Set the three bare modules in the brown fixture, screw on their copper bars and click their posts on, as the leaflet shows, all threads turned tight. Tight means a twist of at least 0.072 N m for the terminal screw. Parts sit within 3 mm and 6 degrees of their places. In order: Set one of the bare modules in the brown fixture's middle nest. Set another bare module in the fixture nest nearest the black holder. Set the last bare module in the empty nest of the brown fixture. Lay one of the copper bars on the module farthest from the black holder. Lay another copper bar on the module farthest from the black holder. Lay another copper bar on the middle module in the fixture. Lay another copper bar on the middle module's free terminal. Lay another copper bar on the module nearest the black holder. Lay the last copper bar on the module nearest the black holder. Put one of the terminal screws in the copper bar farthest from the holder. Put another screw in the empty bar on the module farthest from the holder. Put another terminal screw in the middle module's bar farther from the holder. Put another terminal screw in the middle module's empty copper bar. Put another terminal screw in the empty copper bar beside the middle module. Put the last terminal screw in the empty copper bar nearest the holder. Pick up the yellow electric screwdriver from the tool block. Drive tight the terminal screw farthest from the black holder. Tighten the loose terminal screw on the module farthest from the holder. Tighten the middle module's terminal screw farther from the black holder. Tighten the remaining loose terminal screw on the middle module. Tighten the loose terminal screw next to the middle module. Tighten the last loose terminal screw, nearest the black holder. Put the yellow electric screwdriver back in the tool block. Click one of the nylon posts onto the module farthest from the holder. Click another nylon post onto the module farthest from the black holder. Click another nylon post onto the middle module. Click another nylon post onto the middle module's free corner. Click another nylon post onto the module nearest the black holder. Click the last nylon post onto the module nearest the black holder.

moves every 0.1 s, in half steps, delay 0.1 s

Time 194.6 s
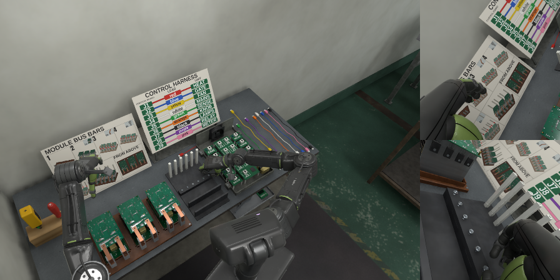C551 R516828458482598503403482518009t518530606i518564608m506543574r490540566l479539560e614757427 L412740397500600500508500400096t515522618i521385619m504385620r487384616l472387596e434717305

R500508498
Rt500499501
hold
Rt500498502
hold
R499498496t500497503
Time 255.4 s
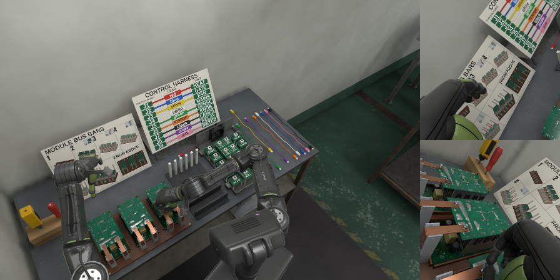C551 R467807400484599494403485518000t518536607i519554609m507544568r490542560l478541555e565759439 L412740396500600500508500400096t515522618i521385619m504385620r487384616l472387596e434717305

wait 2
R501500498
R500502500
R500504500
R500506500
R500506498
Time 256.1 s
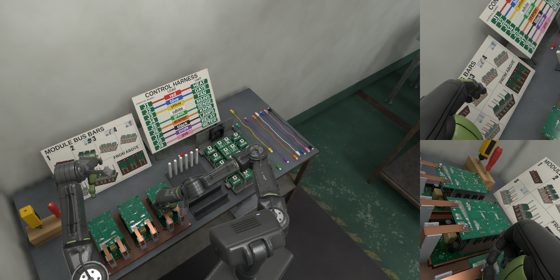C551 R467808400484598494403485518000t518536607i519554609m507544568r490542560l478541555e565760439 L412740396500600500508500400096t515522618i521385619m504385620r487384616l472387596e434717305

R500506498
R500506498
R500506498
Ri501497498l501499500
hold
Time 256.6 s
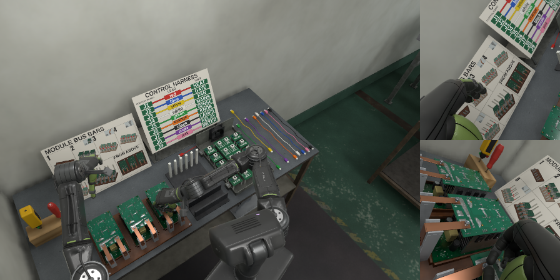C551 R467810400484598494403485518000t518535607i519553609m507544568r490542560l478541555e565761438 L412740396500600500508500400096t515522618i521385619m504385620r487384616l472387596e434717305

Rt500504498i501496497
hold
Ri500497498m500500499r500500499
R500500498t500501500i500499500m500500499r500500499
R500502500t500499500i500501500m500500501r500500501
Rt500496500i500504500m500500501r500500501
Rt501494501i500506500
Rt500492500i499511500m500500502r500500502l500500502
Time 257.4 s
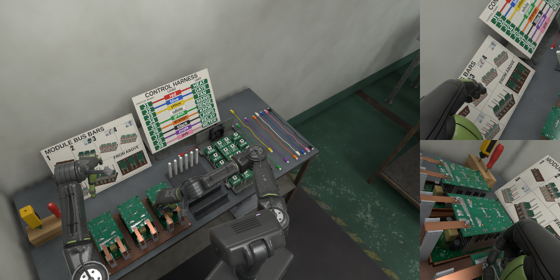C551 R467810400484598494403485518002t518533606i519555608m507544568r490541561l479540555e565761438 L412740396500600500508500400096t515522618i521385619m504385620r487384616l472387596e434717305

Rt500497500m500499504
Rt500500499i499505499m500499505r500500502
R501496498t500502500r500500502l500500502
R501486498m500500502r500500502
R504476499r500500502
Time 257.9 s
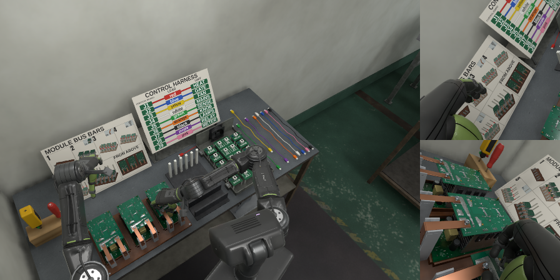C551 R467810400484599494403485518009t518529606i518564607m507543573r490541563l478540557e565761438 L412740396500600500508500400096t515522618i521385619m504385620r487384616l472387596e434717305

R513470509504500499500m500500501l501500501
R524470523506500501500r500499501
R542482546509500502500r500499501l501500501e558482503
R555502565509500502500e580484499
R555520575509500502500r500500501
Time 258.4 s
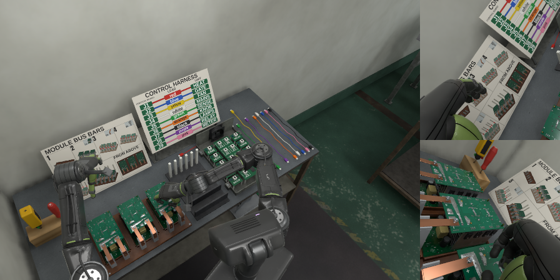C551 R473804408483599499403484517009t518530607i518564607m507543574r490540565l479540559e577757439 L412740396500600500508500400096t515522618i521385619m504385620r487384616l472387596e434716305

R548530579506502501500
R535540578504502499500
R524548574502500500500
R518550566
R517548554
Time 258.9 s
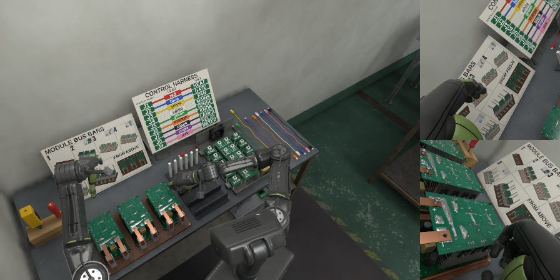C551 R483814428483598503403482517009t518530607i518564607m507543574r490540566l479540559e589758437 L412740397500600500508500400096t515522618i521385619m504385620r487384616l472387596e434717305

R511538530
R506526509
R503512497
hold
hold
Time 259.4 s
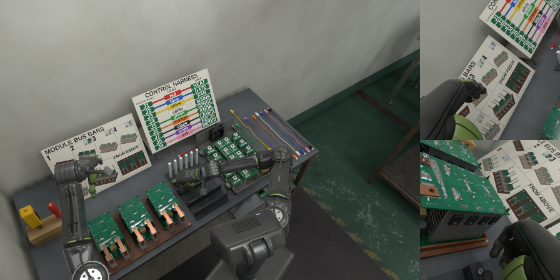C551 R485823435483598503403482517009t518530607i518564607m507543574r490540566l479540559e591760436 L412740396500600500508500400096t515522618i521385619m504385620r487384616l472387596e434717305

hold
R498504499
R496512501
R496518501
R498520499
R498516499
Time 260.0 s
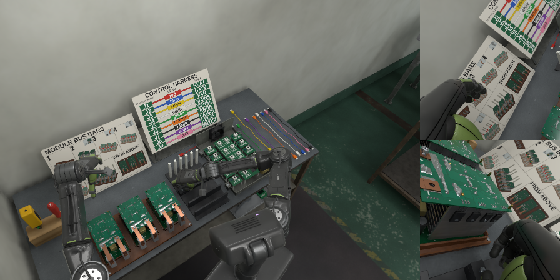C551 R485826436483598503403483517009t518530607i518564607m507543574r490540566l479540559e590761436 L412740397500600500508500400096t515522618i521385619m504385620r487384616l472387596e434717305

R500512498
hold
hold
R500498498
Rt499505500i500495501
hold
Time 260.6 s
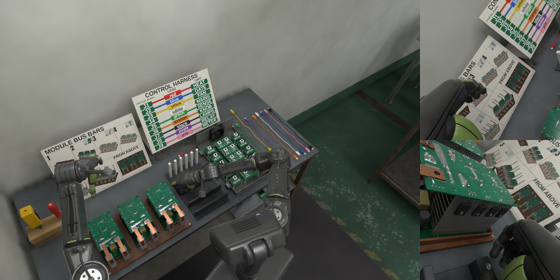C551 R485829436483598503403482517009t518530607i518564607m507543574r490540566l479540559e589762436 L412740397500600500508500400096t515522618i521385619m504385620r487384616l472387596e434717305

Rt500504500
Ri501494500
Rt501501500i501494500
Rt500497500i501494500
Rt500498500i500497499
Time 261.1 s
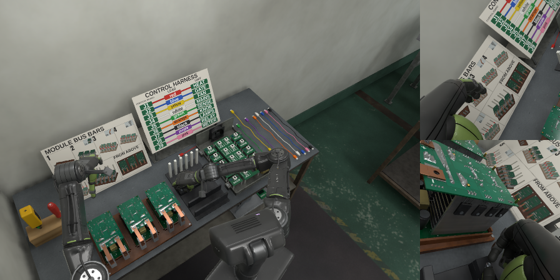C551 R485829436483598503403482517000t518535607i519556609m507543574r490540566l479540559e589762436 L412740397500600500508500400096t515522618i521385619m504385620r487384616l472387596e434717305

Rt500501498i500498498m500500499r500500499
Rt500504498i500497497m500500497r500500497l500500497
hold
Rt500504499m500500497r500500497
Ri500496499m500500497r500500497l500500498
